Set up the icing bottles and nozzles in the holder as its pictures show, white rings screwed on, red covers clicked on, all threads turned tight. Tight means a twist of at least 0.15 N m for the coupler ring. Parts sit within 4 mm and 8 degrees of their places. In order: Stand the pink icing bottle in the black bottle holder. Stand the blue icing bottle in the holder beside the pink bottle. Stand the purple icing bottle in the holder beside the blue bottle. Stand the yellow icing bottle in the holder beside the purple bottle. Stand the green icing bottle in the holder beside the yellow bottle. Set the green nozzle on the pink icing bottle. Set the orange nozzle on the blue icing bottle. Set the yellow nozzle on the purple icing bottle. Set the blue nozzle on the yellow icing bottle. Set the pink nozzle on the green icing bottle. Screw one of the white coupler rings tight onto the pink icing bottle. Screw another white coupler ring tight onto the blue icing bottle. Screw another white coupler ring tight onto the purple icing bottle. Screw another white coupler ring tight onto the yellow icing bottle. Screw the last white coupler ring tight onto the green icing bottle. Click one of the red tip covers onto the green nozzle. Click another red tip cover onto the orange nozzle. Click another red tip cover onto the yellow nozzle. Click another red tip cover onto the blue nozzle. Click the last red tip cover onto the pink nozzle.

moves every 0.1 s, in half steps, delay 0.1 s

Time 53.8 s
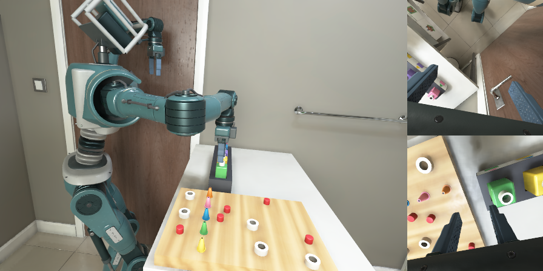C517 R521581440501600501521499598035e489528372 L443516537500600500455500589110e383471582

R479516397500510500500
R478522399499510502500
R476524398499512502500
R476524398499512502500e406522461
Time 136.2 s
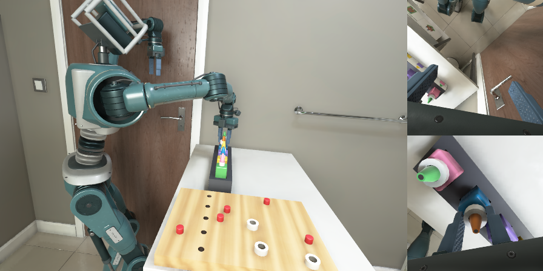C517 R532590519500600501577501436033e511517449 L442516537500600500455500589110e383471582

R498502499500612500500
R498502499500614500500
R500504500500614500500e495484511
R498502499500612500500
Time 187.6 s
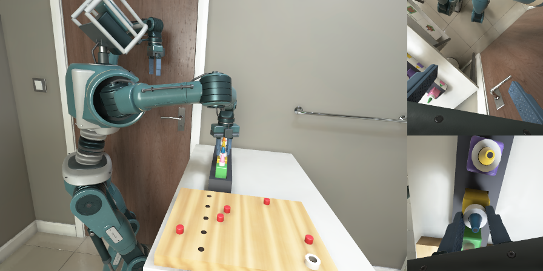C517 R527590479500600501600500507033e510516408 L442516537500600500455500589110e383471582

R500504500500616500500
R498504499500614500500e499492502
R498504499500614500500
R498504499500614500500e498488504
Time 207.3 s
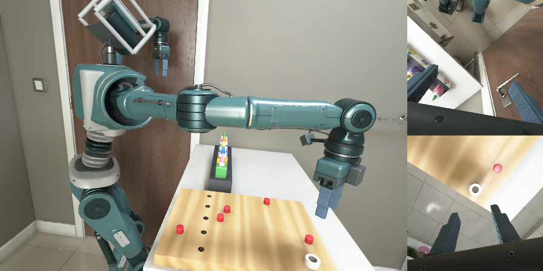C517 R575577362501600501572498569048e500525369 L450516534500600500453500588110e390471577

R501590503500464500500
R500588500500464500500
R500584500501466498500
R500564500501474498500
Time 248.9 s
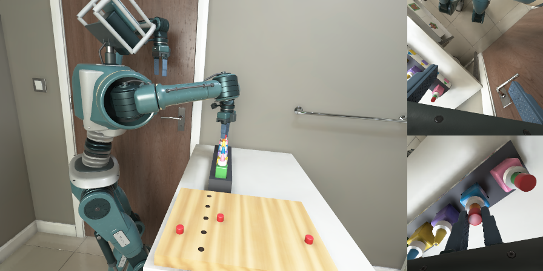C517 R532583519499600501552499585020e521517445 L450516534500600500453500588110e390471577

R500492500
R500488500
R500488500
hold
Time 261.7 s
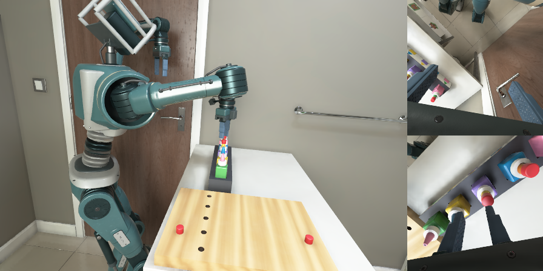C517 R526573488500600501552499586033e521510413 L450516534500600500453500588110e390471577

R471508391e472508391
R470516392500500500503e464514394
R468520391e457524395
R469522390
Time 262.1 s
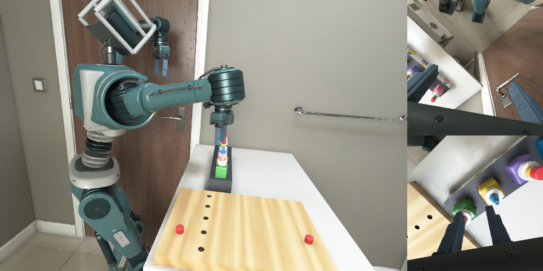C517 R520576465500600502552498585036e514514389 L450516534500600500453500588110e390471577

R471522391
R471522391
R471520391
R468520391
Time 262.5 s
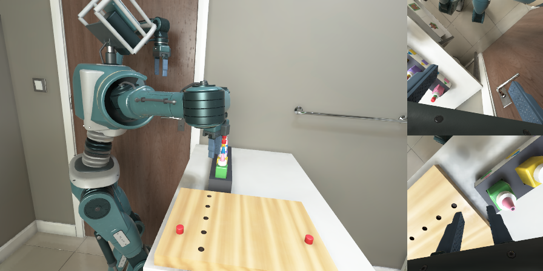C517 R514580442500600502552498586036e498524367 L450516534500600500453500588110e390471577

R468522391
R467522389497500501500
R466522391e369570449
R466520391e363572465
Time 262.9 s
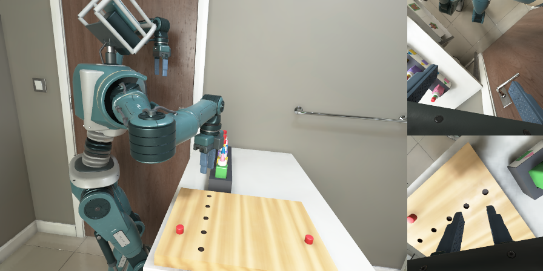C517 R508584422500600502552498586036e479535355 L450516534500600500453500588110e390471577

R464520391e356554478
R461522392e353512485
R455524394e357490499
R453528399e367478510
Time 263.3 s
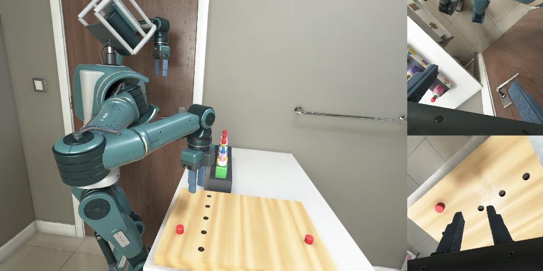C517 R499589397501600502552498586036e441544349 L450516534500600500453500588110e390471577

R459548418e393472515
R467566438e426480516
R480564465
R491548486e492488503
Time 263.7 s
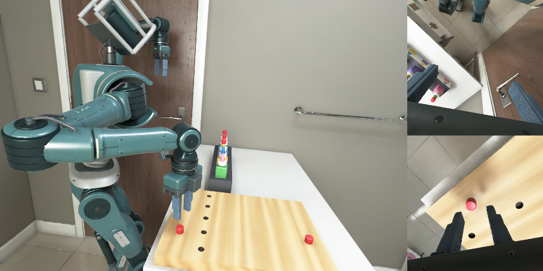C517 R493600384501600502552498585036e425541352 L450516534500600500453500588110e390471577

R499524497
R500508500
hold
hold
R502512501e513482496
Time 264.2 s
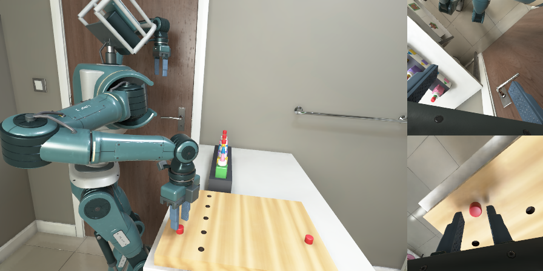C517 R492604384501600502552498585036e424539352 L450516534500600500453500588110e390471577

R502524501499500502500e522472491
R502528501
R500524500
R500516500
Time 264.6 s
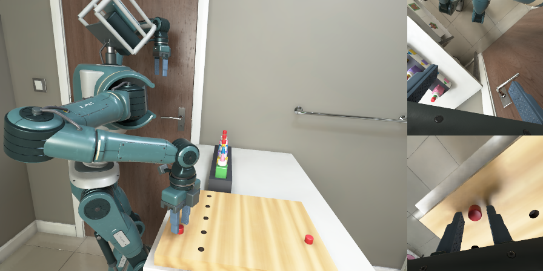C517 R493608384500600501552499585036e427535351 L450516534500600500453500588110e390471577

hold
hold
R500498500500500500473
hold
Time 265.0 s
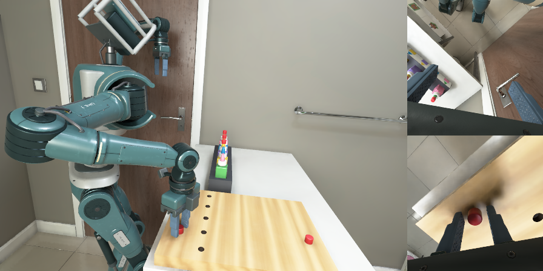C517 R493610384500600501552499585036e427535351 L450516534500600500453500588110e390471577

hold
hold
hold
hold
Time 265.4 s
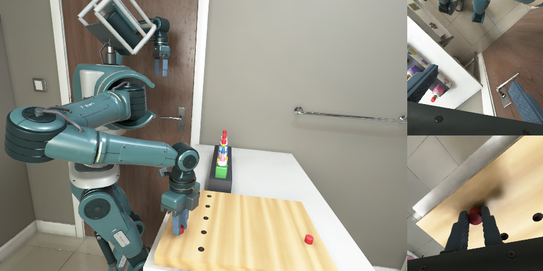C517 R493610384500600501552499585020e427535351 L450516534500600500453500588110e390471577

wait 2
R500484500
R503462504
R508432515e503496499
R518414531e523500494
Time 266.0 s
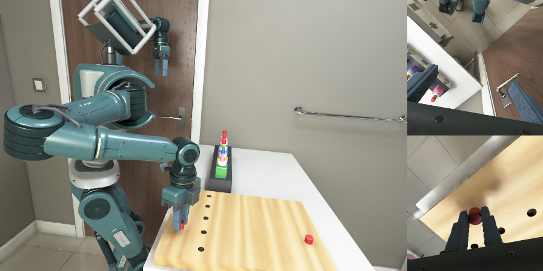C517 R493602385500600502552499585020e427534351 L450516534500600500453500588110e390472577

R533426558500500500500e564500485
R546448582e608500483
R551464598e635504491
R547470605
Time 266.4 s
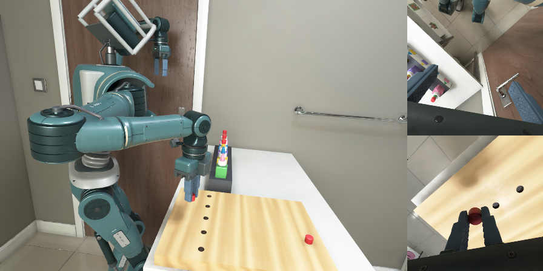C517 R501590400500600501552499585020e447535348 L450516533500600500453500588110e390471577

R542474607501500498500
R539476608
R538474610
R538474610
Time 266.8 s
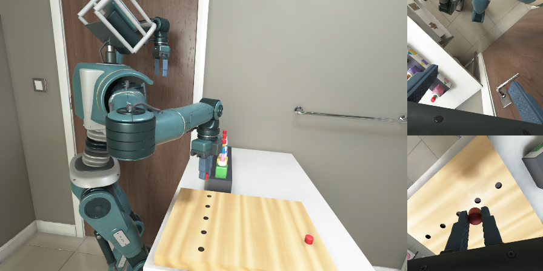C517 R508585420500600501552499586020e470532352 L450516534500600500453500588110e390471577

R536474609
R536476609
R536476610
R536474610
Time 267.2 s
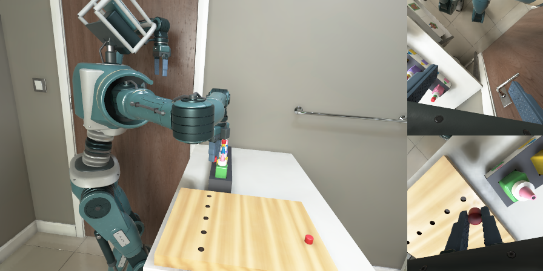C517 R516579443499600500552500585020e497528367 L450516534500600500453500588110e390471577

R534476609
R534480609
R533490607
R532500600e541488595
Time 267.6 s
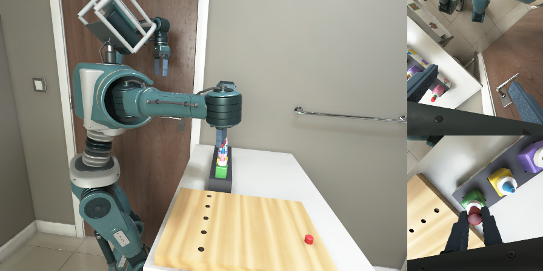C517 R524575469499600500552500585020e517524394 L450516534500600500453500588110e390471577

R524516571
R514524539
R504518513
R503508504
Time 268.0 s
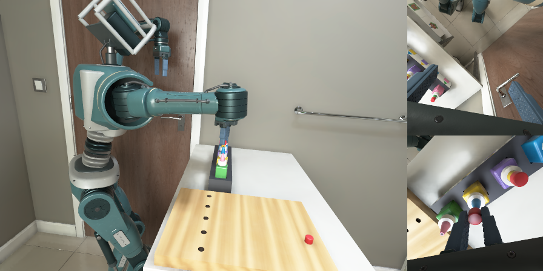C517 R527578479499600501552500585020e521524404 L450516534500600500453500588110e390471577

hold
hold
R499508497
R499518497
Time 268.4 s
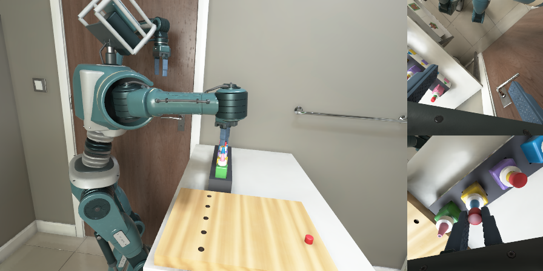C517 R527579479500600501552499585020e521524404 L450516534500600500453500588110e390471577

R499522497
R501522498
R500520500502500501500
R500518500
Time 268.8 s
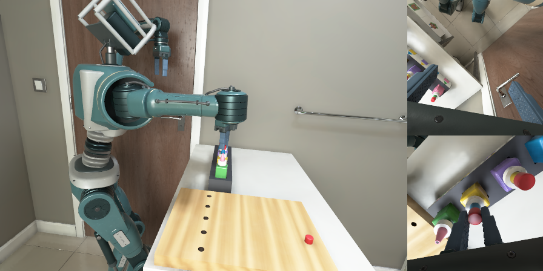C517 R527583479499600501552499585020e521526403 L450516534500600500453500588110e390471577

R500522500499500502500
R500528500
R501530498
R501532498
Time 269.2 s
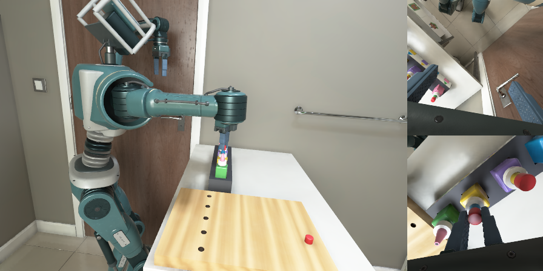C517 R527583479500600501552499585020e521526403 L450516533500600500453500588110e390471577

hold
hold
R501524498
R501514498
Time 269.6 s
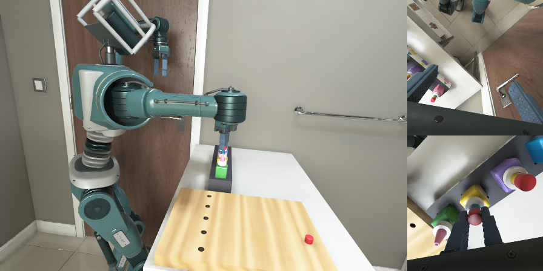C517 R527583479499600502552499585020e521526403 L450516533500600500453500588110e390471577

R501504498
R500496500
R500490500
R500486500
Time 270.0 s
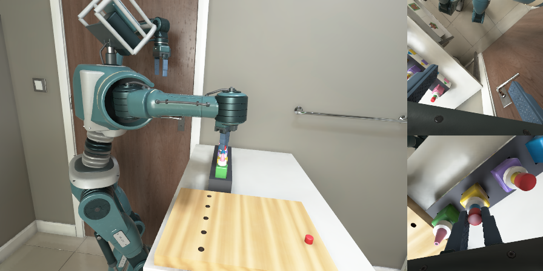C517 R527583479499600501552500585020e521526403 L450516534500600500453500588110e390472577

hold
hold
hold
R500506500
R500512500
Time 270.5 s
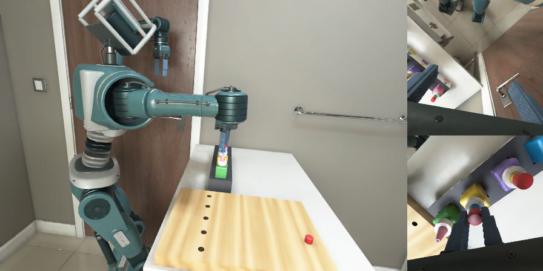C517 R527581479499600501552500585020e521526403 L450516534500600500453500588110e390471577

R498510499
R498504499
R500500500
hold
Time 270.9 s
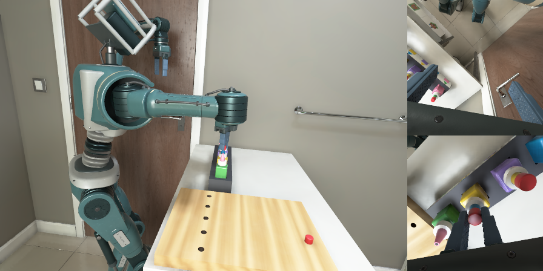C517 R527583479499600501552500585020e521526403 L450516534500600500453500588110e390471577

R500500500500500500513
hold
hold
hold
